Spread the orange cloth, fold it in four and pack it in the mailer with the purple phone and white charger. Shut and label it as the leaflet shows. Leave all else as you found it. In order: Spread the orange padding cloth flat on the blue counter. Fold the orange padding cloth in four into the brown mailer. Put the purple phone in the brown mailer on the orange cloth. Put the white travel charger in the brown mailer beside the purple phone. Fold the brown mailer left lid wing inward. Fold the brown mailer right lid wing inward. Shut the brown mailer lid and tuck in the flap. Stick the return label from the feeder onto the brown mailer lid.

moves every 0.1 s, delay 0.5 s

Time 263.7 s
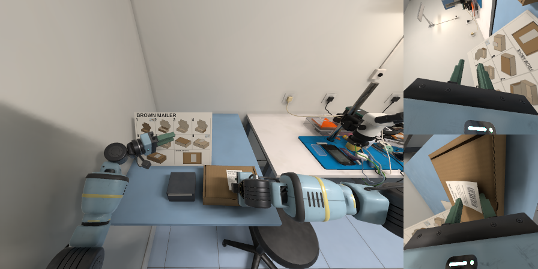C539 R539637330501583556498556417040e611578279 L468596364582507556470589533030e421619261

R500500500
hold
hold
R499502504
R499504508
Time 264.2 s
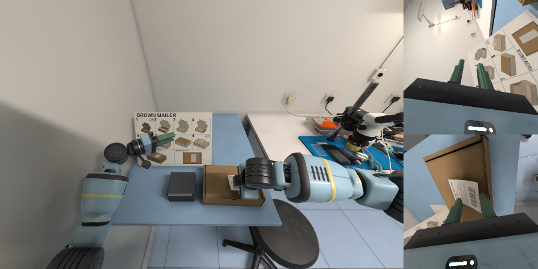C539 R539630326501593537498537407040e611571282 L468596364583507556470589533030e421619261

R500506510
R500506508
R500507505
R500509503
R500510501
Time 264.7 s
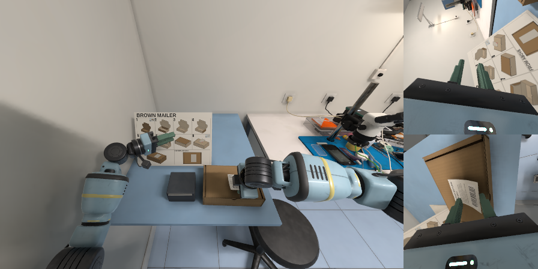C539 R539631327501593537498537407040e610571283 L468596364583507556470589533030e421619261

R500510499
R500507499
hold
hold
R500501501492500500500
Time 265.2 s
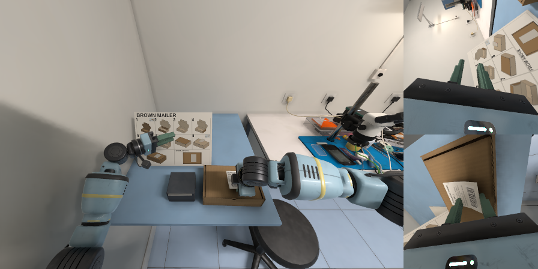C539 R539635331501593537498537407040e609572283 L468596364582507556470589533030e421619261

R500503502484500500500
R500503503481500500500
R500503501480500500500
R500502501482500501500
R500502501484500501500
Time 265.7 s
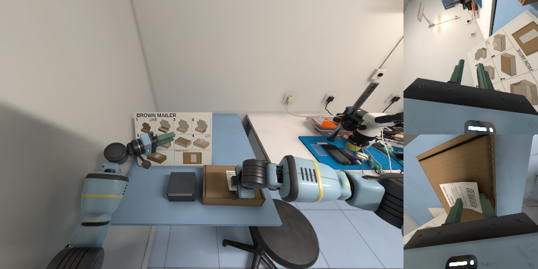C539 R539637330501593536498536407040e608574283 L468596364583507556470589533030e421619261

R500502500486500500500
R499502500488500500500
R500502500490500500500
R501503500491500500500
R500502500494500500500
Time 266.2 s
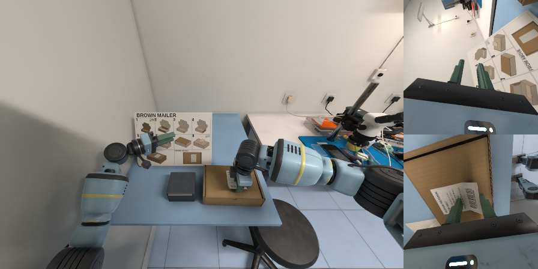C539 R539639331500600502497502400040e602573287 L468596364582507556470589533030e421619261

R500501500498500500506
R500501498
R501502497500500500507
R500502496
R501502497
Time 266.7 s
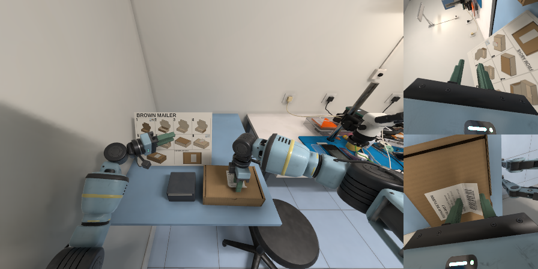C539 R539640331499598482497482402039e595574291 L468596364582507556470589533030e421619261

hold
hold
R500502498
hold
hold
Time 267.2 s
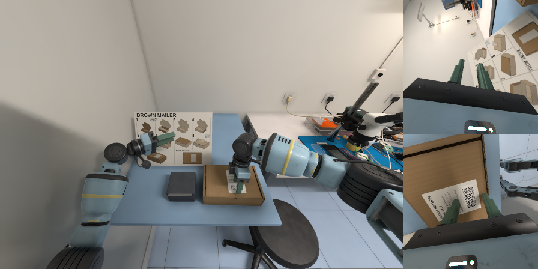C539 R539639331499598481498481402053e595574291 L468596364583507556470589533030e421619261

R497496501503500499494e501494501
R493491504507501499500
R489493509512501500500
R488502510514501500500
R491507507510500500500
R496509503
R499510501
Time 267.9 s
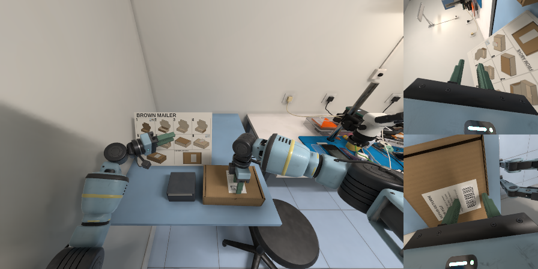C539 R538639330500599483497483402047e596573291 L468596364583507556470589533030e421619261

R499510500
hold
R501503499
R504495500
R510488499
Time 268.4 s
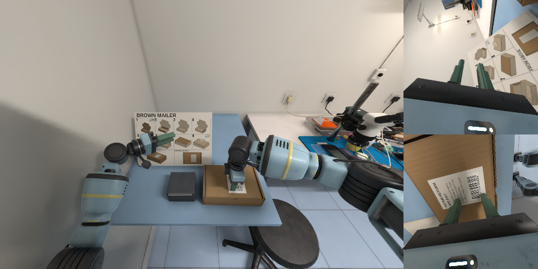C539 R534639334500600500497500400047e595573291 L468596364583507556470589533030e421619261

R522488499
R531495499
R524504499
R511509500
R503511500
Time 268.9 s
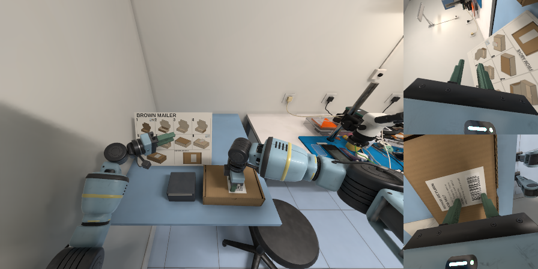C539 R534640334500600500497500400047e596573291 L468597364583507556470589533030e421619261

R500510500e498501501
R500506500
R500503500
R500495504
R500488509
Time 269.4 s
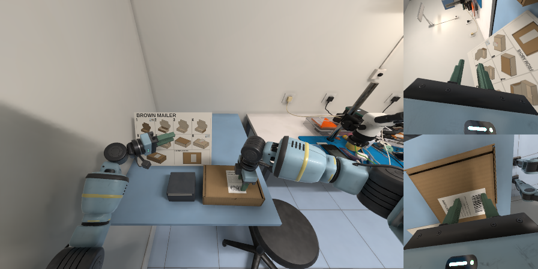C539 R545639334500600500497500400047e604572287 L468596364583507556470589533030e421619261

R500488521
R501496528
R500504522
R500509510
R500511502
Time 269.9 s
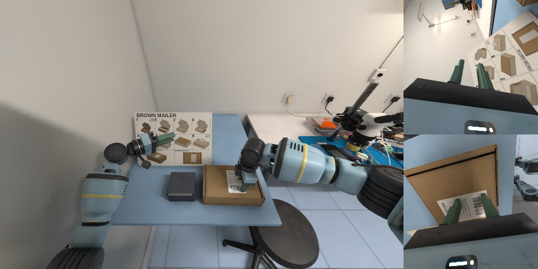C539 R545640334500600500497500400047e603572287 L468596364582507556470589533030e421619261

R500510500
hold
R499504500
R496497500
R490489500
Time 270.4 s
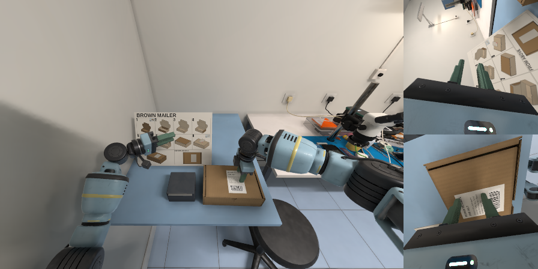C539 R545639344500600500497500400047e598571290 L468596364582507556470589533030e421619261

R477488500
R469495500
R476504500e481500508
R489509501
R498510501
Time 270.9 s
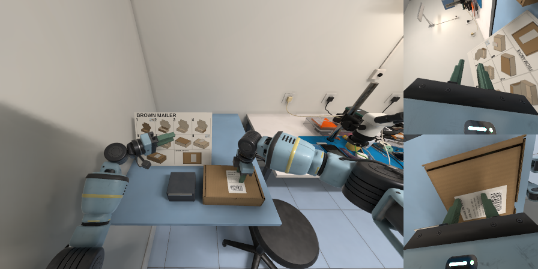C539 R545640344500600500497500400047e597572290 L468597364582507556470589533030e421619261

R500511499
R500506499
hold
hold
hold
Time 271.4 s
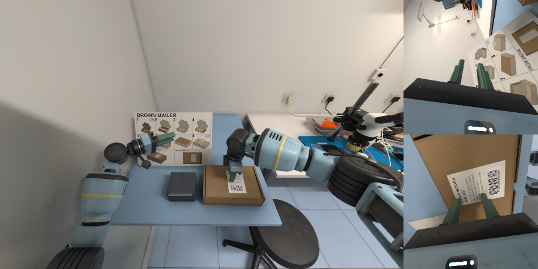C539 R534639345500600500497500400047e590572294 L468596364583507556470589533030e421619261

hold
R502492498
R506479496
R519472491
R532476483
